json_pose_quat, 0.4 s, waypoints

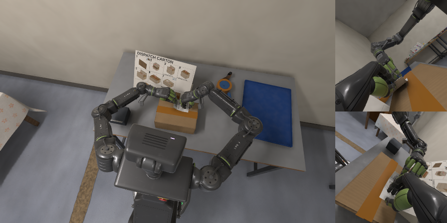R 476 -84 950, -4 -11 -99, -2 99 -11, 14, tips 15 32 125, 21 61 125, 4 61 125, -12 62 121, -28 64 110. L 492 5 956, -2 -75 -66, 9 66 -75, 0, tips 16 -41 124, 21 -52 125, 4 -51 125, -12 -47 120, -28 -49 109. Base. Camera -63 -71 1977, 42 9 -90, 20 -98 0
{"right": {"position": [0.476, -0.084, 0.950], "rotation": [0.019, 0.007, -0.998, 0.057], "gripper": 0.014, "thumb": [0.015, 0.032, 0.125], "index": [0.021, 0.061, 0.125], "middle": [0.004, 0.061, 0.125], "ring": [-0.012, 0.062, 0.121], "little": [-0.028, 0.064, 0.110]}, "left": {"position": [0.492, 0.005, 0.956], "rotation": [0.011, 0.045, 0.911, -0.411], "gripper": 0.000, "thumb": [0.016, -0.041, 0.124], "index": [0.021, -0.052, 0.125], "middle": [0.004, -0.051, 0.125], "ring": [-0.012, -0.047, 0.120], "little": [-0.028, -0.049, 0.109]}, "base": [0.000, 0.000, 0.000]}

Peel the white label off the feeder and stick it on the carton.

{"right": {"position": [0.475, -0.078, 0.930], "rotation": [0.018, 0.007, -0.998, 0.055], "little": [-0.027, 0.065, 0.109]}, "left": {"rotation": [0.010, 0.044, 0.911, -0.409], "thumb": [0.016, -0.050, 0.121], "index": [0.020, -0.046, 0.122], "middle": [0.004, -0.045, 0.122]}}
